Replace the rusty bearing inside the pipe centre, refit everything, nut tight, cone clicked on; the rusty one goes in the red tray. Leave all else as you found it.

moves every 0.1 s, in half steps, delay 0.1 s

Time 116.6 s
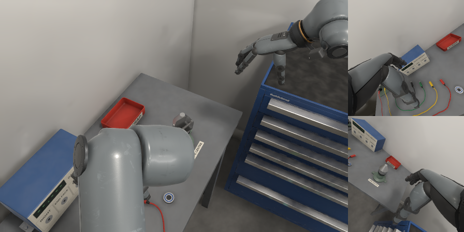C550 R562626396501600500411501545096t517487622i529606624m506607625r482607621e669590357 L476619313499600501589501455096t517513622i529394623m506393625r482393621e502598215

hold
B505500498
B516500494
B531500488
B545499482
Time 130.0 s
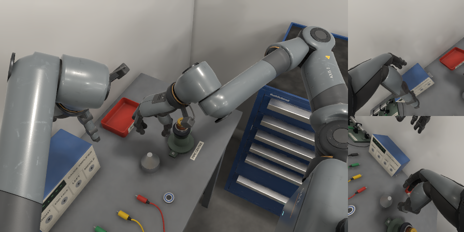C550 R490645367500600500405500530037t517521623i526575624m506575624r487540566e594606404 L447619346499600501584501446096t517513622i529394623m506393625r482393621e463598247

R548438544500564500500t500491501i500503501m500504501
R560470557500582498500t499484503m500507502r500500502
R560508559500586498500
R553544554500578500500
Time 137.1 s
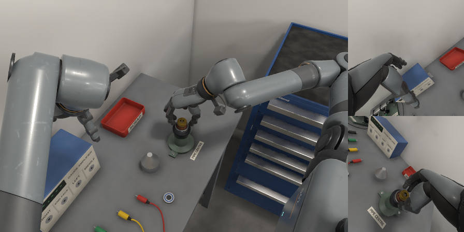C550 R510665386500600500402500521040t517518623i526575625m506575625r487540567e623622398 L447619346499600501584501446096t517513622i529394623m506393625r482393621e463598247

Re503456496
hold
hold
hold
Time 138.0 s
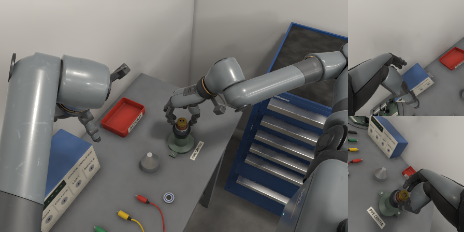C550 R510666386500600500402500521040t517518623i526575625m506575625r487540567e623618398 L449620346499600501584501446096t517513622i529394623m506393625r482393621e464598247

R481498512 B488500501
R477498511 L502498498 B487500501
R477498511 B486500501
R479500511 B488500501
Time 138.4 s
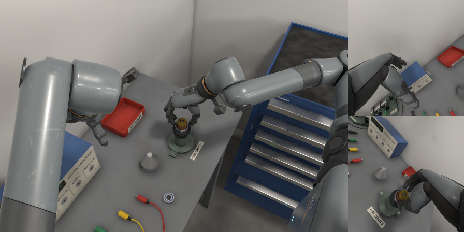C550 R510665386500600500402500521040t517518623i526575625m506575625r487540567e623624397 L453619343499600501584501446096t517513622i529394623m506393625r482393621e469598244

R483500510 B490500501
R489500507 B493500501
R495500505 L498502502
hold
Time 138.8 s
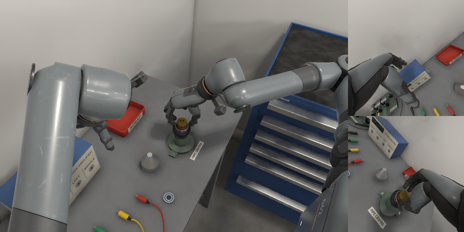C550 R510665385500600500402500520040t517518623i526575625m506575625r487540567e622627396 L456619340499600501584501447096t517513622i529394623m506393625r482393621e472598241

hold
R502500502500502500500 L500500502
R504500501 L502498502
hold
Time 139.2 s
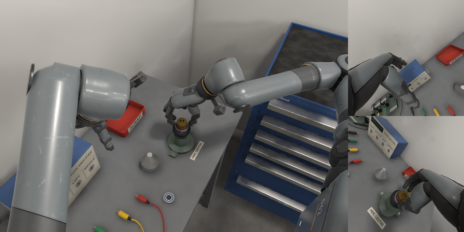C550 R510665386500600500402500521040t517518623i526575625m506575625r487540567e623626396 L456619341499600501584501447096t517513622i529394623m506393625r482393621e472598242

hold
hold
R488502502
R478502505
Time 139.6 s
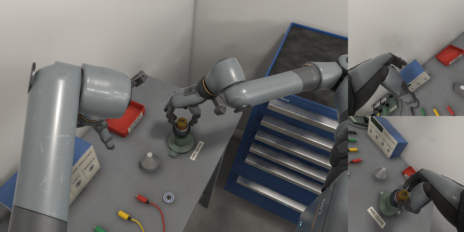C550 R509666386500600500402500521040t517518623i526575625m506575625r487540567e622627396 L456619341499600501584501446096t517513622i529394623m506393625r482393621e472598242

R480500517500504500500
R485500524500508500500
R479498525500510500500t499504500
R472500520500510502500t499507500
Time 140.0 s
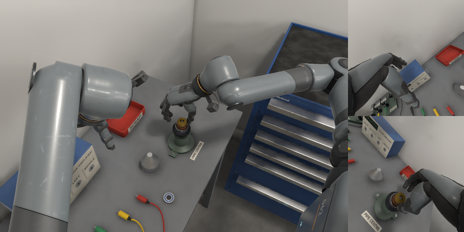C550 R506666390501600500403501526047t516511624i526575625m506575625r487540567e618630397 L456619341499600501584501446096t517513622i529394623m506393625r482393621e472598242

R465500509500510502500t500510500 L496502501
R465500494500510500500t503512500 L496502499
R475498477500510500500t505512499
R488498469500510502500t507510499 L497500494
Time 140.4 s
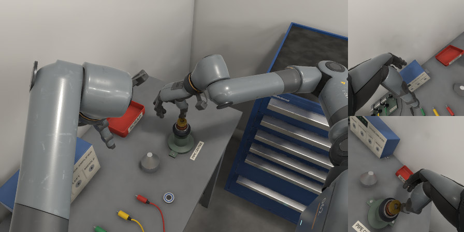C550 R500666391501600500405501532038t510521623i526575625m506575625r487540567e611634398 L456619342499600500584501446096t517513622i529394623m506393625r482393621e472598242

R504498465500510502500t510505500
R518500469500510500500t508498501
R532502484500512500500t505493501 L504498499
R538504497500512500500t502489502 L504498503
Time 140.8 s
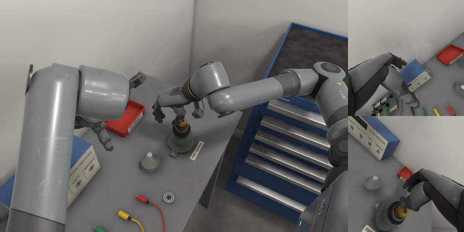C550 R502665385500600500408500540027t524531622i526575625m506575625r487540567e612634398 L455619340499600501585501447096t517513622i529394623m506393625r482393621e472598242

R536504512500510500500t498487502
R529502524500510498500t495484502 L504498503
R519502536500512498500t491486501 L503500506
R503502542500510500500t489492500
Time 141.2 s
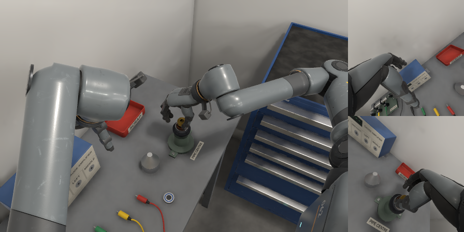C550 R507665388500600500411500546045t524513624i526575625m506575625r487540567e617631397 L456619341499600501585501447096t517513622i529394623m506393625r482393621e472598242

R486502534500510500500t492499500
R472500520500508500500t494504500 L498500498
R469498506500508500500t497506500 L497500494
R469498494500510502500t500509500 L497500494
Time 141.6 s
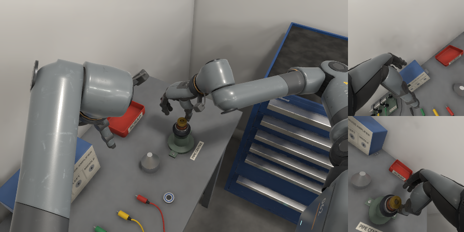C550 R504666394501600500415501552050t511509623i526575625m506575625r487540567e613633398 L456619342499600501584501446096t517513622i529394623m506393625r482393621e472598242

R475498481500510502500t504511500 L498500496
R484498470500510500500t509511500
R497498462500510500500t511508501
R513500460500510500500t511500501 L497500492
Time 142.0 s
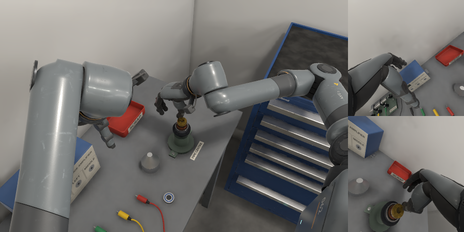C550 R500665391500600500418500557029t511529621i526575625m506575625r487540567e607636398 L456619342499600500584501446096t517513622i529394623m506393625r482393621e472598242

R529502472500512500500t510492502
R539504489500512500500t506487502 L506496499
R541504509500512500500t502483503 L509498505
R535504524500512498500t497483502 L507500507
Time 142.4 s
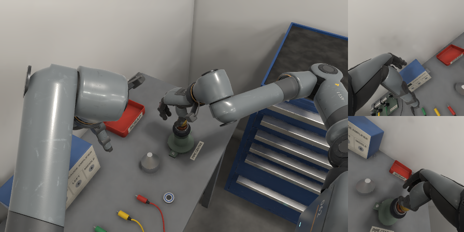C550 R506665387500600500423500564038t527520623i526575625m506575625r487540567e611635398 L456619340499600501585501447096t517513622i529394623m506393625r482393621e472598242

R518504534500510498500t496486501 L503500508
R503502538500510500500t495494500
R488502534500510500500t494501500 L498500502
R477500525500510500500t494507500 L498500498
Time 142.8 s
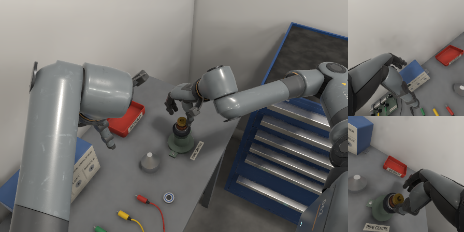C550 R507665394500600499429501570056t519503623i526575625m506575625r487540567e613634398 L457619342499600501584501446096t517513622i529394623m506393625r482393621e472598243

R469500512500510500500t494513500 L496502497
R466500498500510500500t498517500
R472498483500510502500t504520500 L494502499
R480498470500510502500t510518500e472504502 L494502497
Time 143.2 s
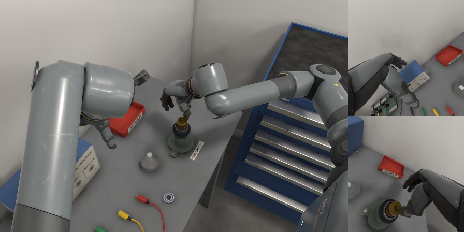C550 R503665395500600500433501574043t505515622i526575625m506575625r487540567e606637398 L457619342499600500584501446096t517513622i529394623m506393625r482393621e472598242

R495500460500510500500t512512500 L495500493
R511502458500510500500t510502501
R526504470500512500500t508493503
R537504489500512500500t505486504 L506498501
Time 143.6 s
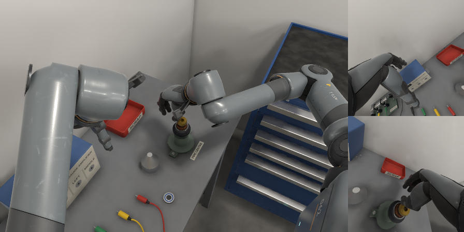C550 R503664388500600500439500579022t523537621i526575625m506575625r487540567e603637398 L455619340499600501585501447096t517513622i529394623m506393625r482393621e472598241

R539506507500510500500t501481504 L507498505
R537506521500510498500t495478504 L507498507
R528506531500512498500t493476503
R521506540500512498500t487476502 L507498505
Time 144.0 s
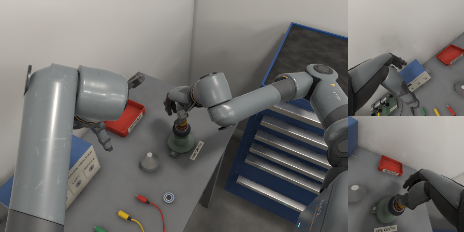C550 R507664390499600499445500584044t534514624i526575625m506575625r487540567e607636398 L455619340500600501585501447096t517513622i529394623m506393625r482393621e472598242

R510506543502510498500t483484500
R493506539502508498500t483499499 L507498509
R477504523500510500500t489511500 L499502506
R466502502500510500500t492515500 L492504497
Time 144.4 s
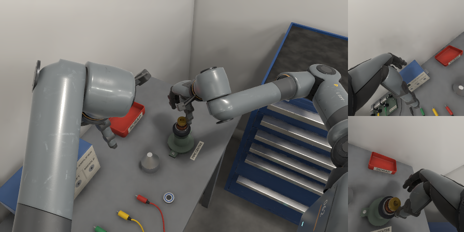C550 R508665397500600499451501587057t512501623i526575625m506575625r487540567e606636398 L458619343499600501584501446096t517513622i529394623m506393625r482393621e472598243

R467500480500508500500t498517500 L491502491
R478498467502508502500t506518501 L493500491
R491498463500510502500t514516501 L495500493
R499500462500512502500t520512502
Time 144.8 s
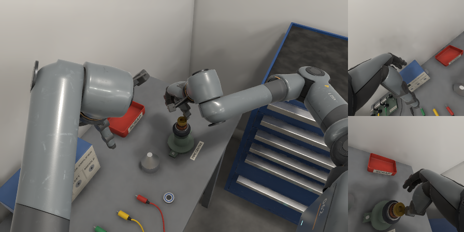C550 R506664394501600500456500590039t497519620i526575625m506575625r487540567e600638398 L457619342499600500584501446096t517513622i529394623m506393625r482393621e472598242

R506500465500512502500t523508502
R512500470498512500500t524502502 L491504493
R515502488498512500500t524498503
R512502500498512502500t523493503 L496502497
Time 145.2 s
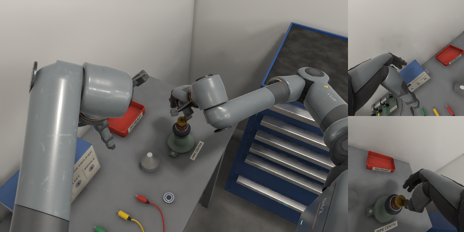C550 R511664391500600500463500593031t511527622i526575625m506575625r487540567e602639398 L456619341499600500584501446096t517513622i529394623m506393625r482393621e472598242

R504502514500512502500t519493502e508492501
R499502520500512500500t518495501 L496502501
R506502499500512500500t515498500
R513502474500514502500 L494504503
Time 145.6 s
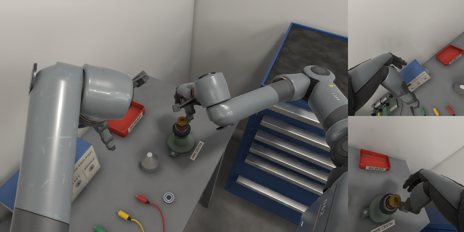C550 R513664392500600500470500595041t521517624i526575625m506575625r487540567e604637398 L456619341499600501585501447096t517513622i529394623m506393625r482393621e472598242

R495500458500514502500e472494502 L496502502
R472498457500512500500t506503500e450480504
R475498475t501503500e460480503
R493500491t492500500 L500500502
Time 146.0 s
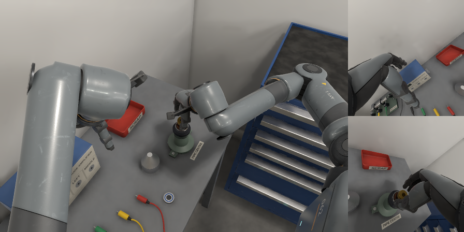C550 R509664385500600500475500597039t529519624i526575625m506575625r487540567e597635399 L455620341499600501585501447096t517513622i529394623m506393625r482393621e472598242

R504498501t490499500
Rt490499500
Rt494500500
hold
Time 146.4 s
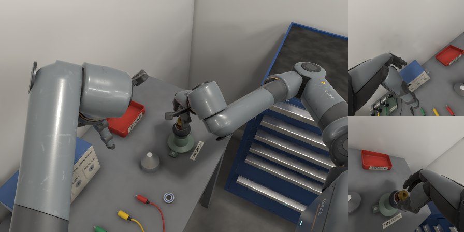C550 R510664386500600500476500597040t518519624i526575625m506575625r487540567e597635399 L456619342499600501584501446096t517513622i529394623m506393625r482393621e472598242

R498500496 L498500496
hold
R500500502
R496504513e502484502
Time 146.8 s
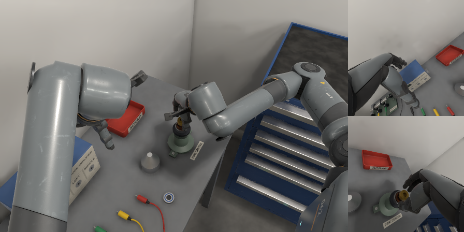C550 R510664386500600500476500597040t517519624i526575625m506575625r487540567e597635399 L456619341499600501584501446096t517513622i529394623m506393625r482393621e472598242

R493506523e511474505
R503502526e521478503
R513500527t500502500e529484502
R512500533t499506500
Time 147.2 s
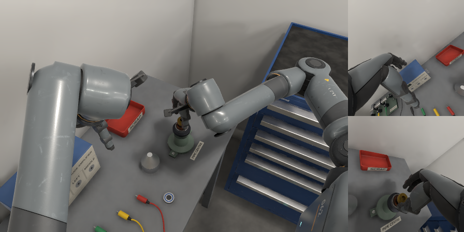C550 R510664390500600500476500597047t517512624i526575625m506575625r487540567e601630399 L456619341499600501584501446096t517513622i529394623m506393625r482393621e472598242

R503502538t499509500
R486502536t501512499
R473500526t504515499
R465500511t507516499
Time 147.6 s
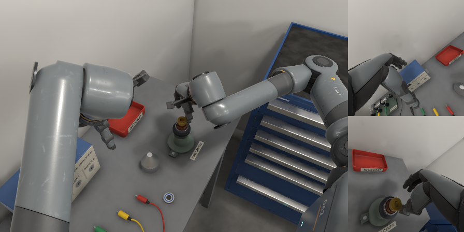C550 R510664397500600500476500597043t511515623i526575625m506575625r487540567e602630399 L457619341499600501584501446096t517513622i529394623m506393625r482393621e472598242

R464500490t508510500 L494504499
R472500473t509504500 L495502495
R486500466t507498501 L497500494
R503500463t504494501
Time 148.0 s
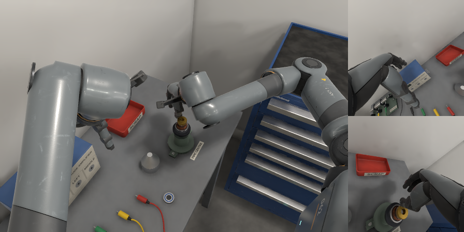C550 R504664393500600500476500597028t521530622i526575625m506575625r487540567e595632399 L455619341499600501584501446096t517513622i529394623m506393625r482393621e472598242

R520502465t501490502e504488501
R530500466t498488502e517474504 L504498503
R532498470t495490501e519476504
R522500481t495494500
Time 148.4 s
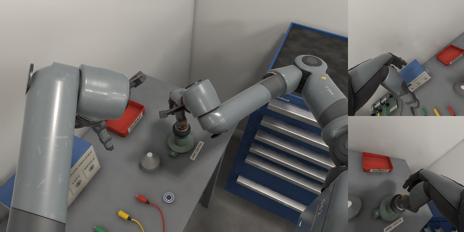C550 R509664386500600500476500597040t520518624i526575625m506575625r487540567e597628400 L456619341499600501584501447096t517513622i529394623m506393625r482393621e472598242

Rt496498500
Rt498501500
hold
L500500498
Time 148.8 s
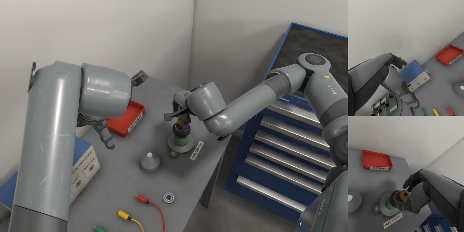C550 R510664385500600500476500597041t517518624i526575625m506575625r487540567e598628400 L456619341499600501584501446096t517513622i529394623m506393625r482393621e472598242

hold
R500498500
hold
hold
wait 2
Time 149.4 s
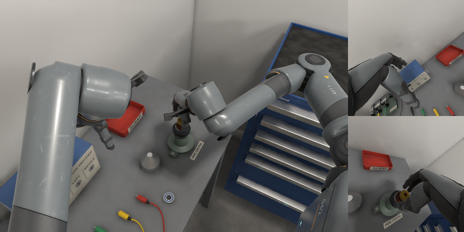C550 R510664386500600500476500597040t517518624i526575625m506575625r487540567e598628400 L456619341499600501584501446096t517513622i529394623m506393625r482393621e472598242

R498500498
hold
R500500500
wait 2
R500500500t499501500i500499500m500499500
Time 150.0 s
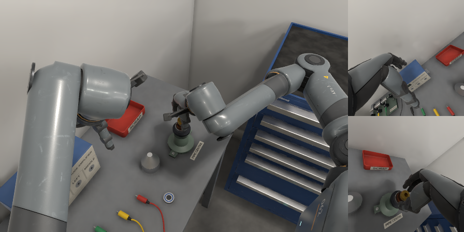C550 R509664385500600500476500597039t517519624i526574625m506574625r487540567e598628400 L456619341499600501584501446096t517513622i529394623m506393625r482393621e472598242

hold
Rt500506500i499495500m500494500
Rt500511500i499490500m500489500
Rt500506499i500497500m500497499
Rt502521494i499490497m500490496r500500498
Rt504535485i499484494m500484492r500500497
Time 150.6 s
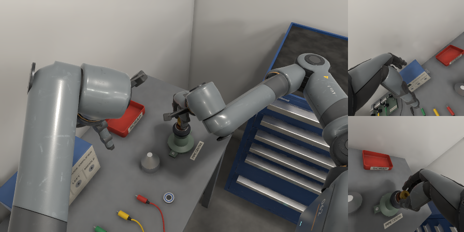C550 R509664385500600500476500597026t517526624i525568625m506568625r487540567e597628400 L456619341499600501584501446096t517513622i529394623m506393625r482393621e472598242

Rt506543478i498477491m500477489
R500498500500482500500t504535484i499482494m500481492r500500497
R502498502500450500500t503528489i499486496m500484494r500500497
R504498501500426500500t503530488i499486496m500482493
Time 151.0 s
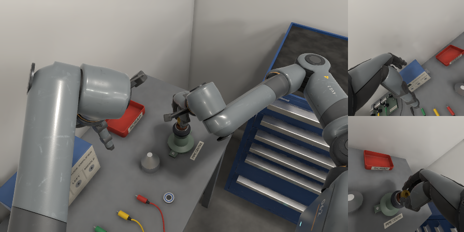C550 R509664385500600500466500594020t517530622i525565623m506567624r487540563e602626400 L456619341499600501584501446096t517513622i529394623m506393625r482393621e472598242

R502498502500418500500t504534485i499484495m500481492r500500497
R502498502500418500500t504535483i499483494r500500497
R502498502500418500500t504535484e570446483
R502498502502416502500t503532486i499485495m500482492r500501497
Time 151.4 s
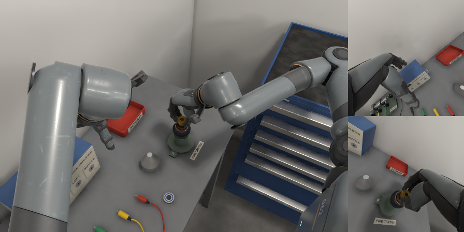C550 R510664385501600499420501559020t517530623i525565624m506567624r487540560e618617397 L456619341499600501584501446096t517513622i529394623m506393625r482393621e472598242

R501498504500416502500t503531487m500483493
R501494504500436502500t503530488i499486495
R501488504500468502500t503529488m500484493r500501499
R498490502t502528489i499487496r500502499
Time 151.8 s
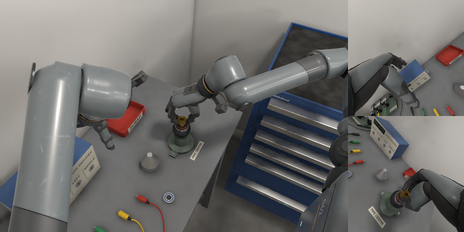C550 R510663386500600500401500512020t517530623i525565624m506567624r487541557e624612395 L456619341499600501584501446096t517513622i529394623m506393625r482393621e472598242

R500494498t502525491i499489497m500485494
Rt501518494i499492498m500489496
Rt502521493i499491497m500487495
Rt502524491i499489496m500486494
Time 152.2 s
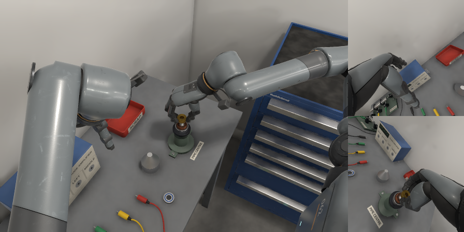C550 R510662386500600500401500511021t517529623i525565624m506567624r486543556e624611395 L456619341499600501584501446096t517513622i529394623m506393625r482393621e472598242

Rt503528489i499487496m500484493
Rt503530488i499486496m500483493
R490494501500490500500t504534486i499483495m500480492
R474484503500474500500
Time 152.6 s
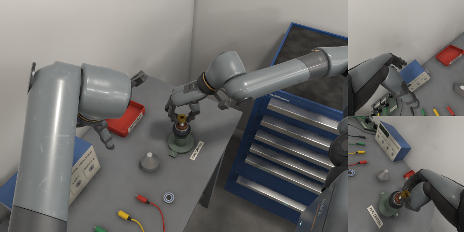C550 R510662386500600500401500510020t516529623i525565624m506567624r486543556e623612395 L456619341499600501584501446096t517513622i529394623m506393625r482393621e472598242

R450482506500452500500t504533486
R426490507502430500500t504531487i499485495m500481492
R412500509502418500500t504529489i499487496m500483493
R412510507502412500500t503526490i499488496m500484493
